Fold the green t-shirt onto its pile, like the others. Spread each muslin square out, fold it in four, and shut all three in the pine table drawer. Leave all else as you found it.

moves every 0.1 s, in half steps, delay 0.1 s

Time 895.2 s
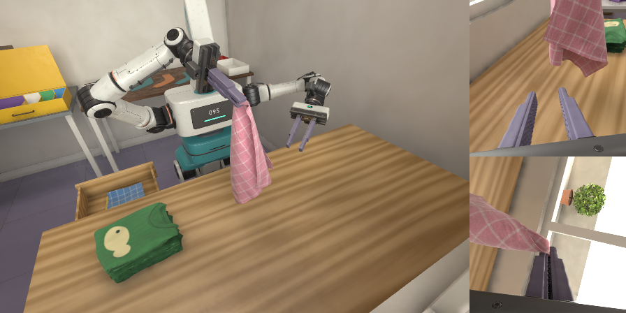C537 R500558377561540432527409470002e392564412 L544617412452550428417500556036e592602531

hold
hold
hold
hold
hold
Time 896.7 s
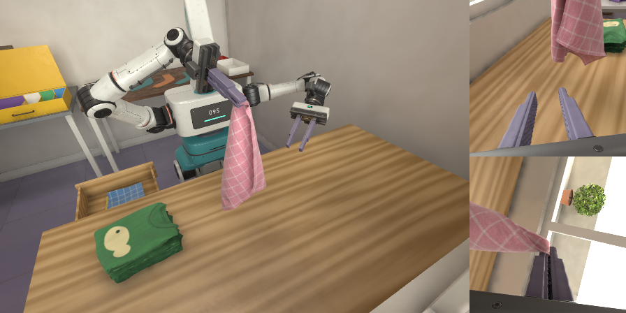C537 R500558377561540432527409470002e392564412 L544617412452550428417500556036e592602531

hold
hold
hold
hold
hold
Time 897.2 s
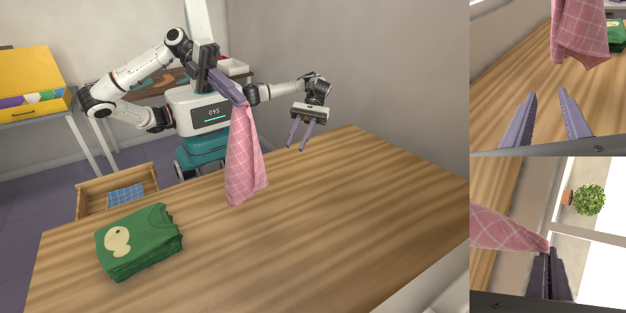C537 R500558377561540432527409470002e392564412 L544617412452550428417500556036e592602531

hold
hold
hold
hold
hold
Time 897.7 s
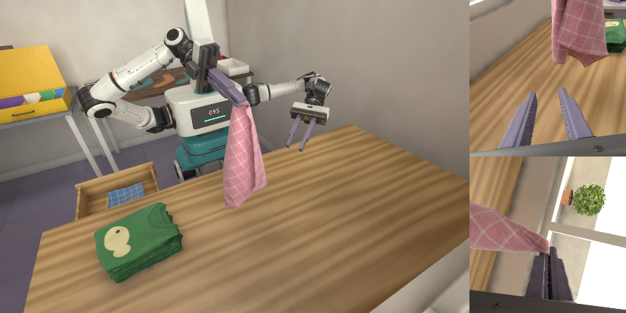C537 R500558377561540432527409470002e392564412 L544617412452550428417500556036e592602531

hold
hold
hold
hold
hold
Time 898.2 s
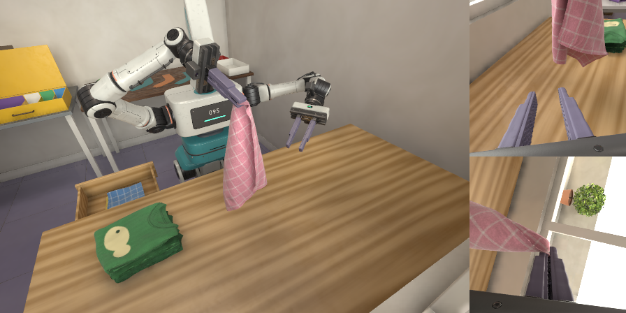C537 R500558377561540432527409470002e392564412 L544617412452550428417500556036e592602531

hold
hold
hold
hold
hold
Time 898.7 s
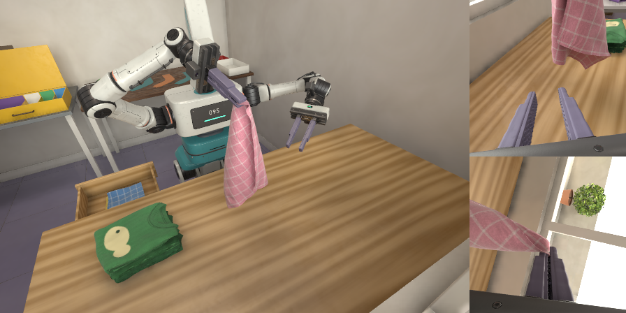C537 R500558377561540432527409470002e392564412 L544617412452550428417500556036e592602531

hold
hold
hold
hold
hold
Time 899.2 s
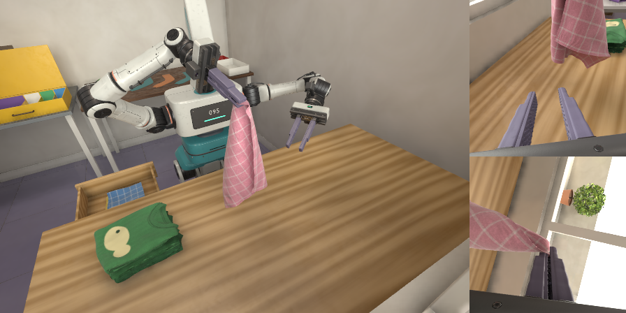C537 R500558377561540432527409470002e392564412 L544617412452550428417500556036e592602531

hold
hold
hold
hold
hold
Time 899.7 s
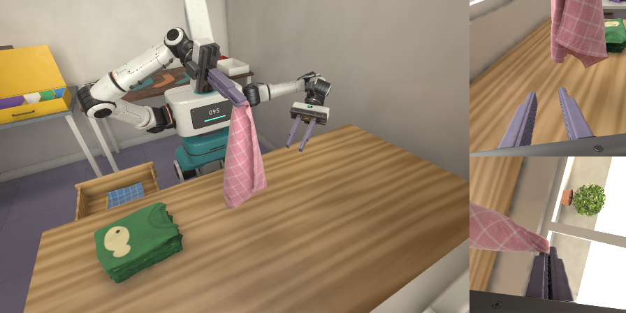C537 R500558377561540432527409470002e392564412 L544617412452550428417500556036e592602531

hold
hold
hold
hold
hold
